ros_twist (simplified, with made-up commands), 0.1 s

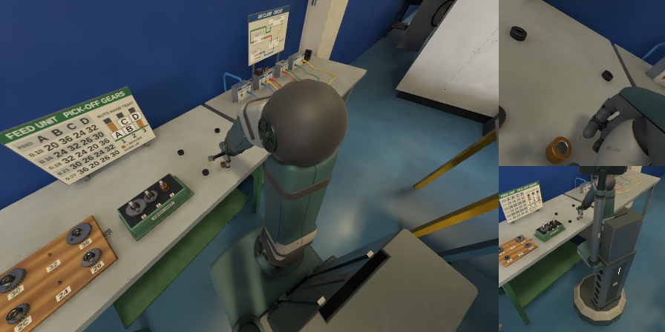R 481 -35 881, 2 9 -100, 97 -25 0, 21, tips 17 22 107, 17 71 107, 6 43 74. Base. Camera 4 133 1462, 53 -33 -78, -53 -85 0

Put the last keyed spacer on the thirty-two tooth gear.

twist: {linear: {x: 0.030, y: 0.021, z: -0.064}, angular: {x: 0.04, y: -0.02, z: -0.04}}
gripper: {position: 0.021}
thumb: {thumb_x: 0.000, thumb_y: 0.000, thumb_z: 0.000}
index: {index_x: 0.000, index_y: 0.000, index_z: 0.000}
middle: {middle_x: 0.000, middle_y: 0.000, middle_z: 0.000}
cmd_vel: {linear: {x: 0.000, y: 0.000}, angular: {z: 0.00}}
